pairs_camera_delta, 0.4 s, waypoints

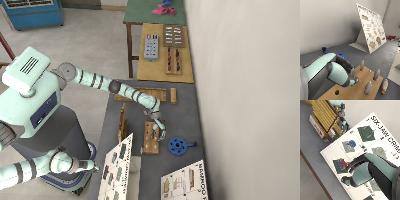R -276 325 926, -4 62 78, 98 -11 14, 21, tips 13 23 104, 18 56 106, 3 56 105. L 32 217 1136, -37 92 10, -89 -38 25, 21, tips 13 -23 105, 18 -56 106, 4 -56 105. Base. Camera 1063, 5 -62 -78

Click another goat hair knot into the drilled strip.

R: position x=+0 y=+0 z=+0 thumb thumb_x=+0 thumb_y=-1 thumb_z=+0 index index_x=+0 index_y=+1 index_z=-1 middle middle_x=+0 middle_y=-1 middle_z=+0 | L: position x=+0 y=+0 z=+0 grip=-21 thumb thumb_x=+0 thumb_y=-9 thumb_z=+0 index index_x=+0 index_y=+11 index_z=+0 middle middle_x=+0 middle_y=+9 middle_z=+0 | base forward=+0 left=+0 turn_left=+0.0
